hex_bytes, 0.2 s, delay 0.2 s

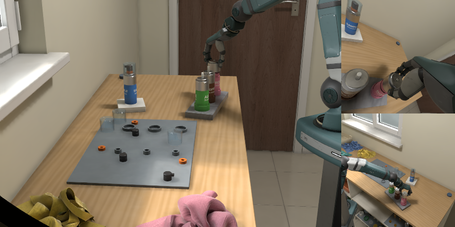R 166 463 1764, 0 100 0, -65 0 76, 39, tips 15 20 124, 24 74 125, 6 72 125. Base. Camera 1411, 0 35 94, 100 1 0

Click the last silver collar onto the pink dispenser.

80180083C800800800BFB800800800800800800800800800800800800
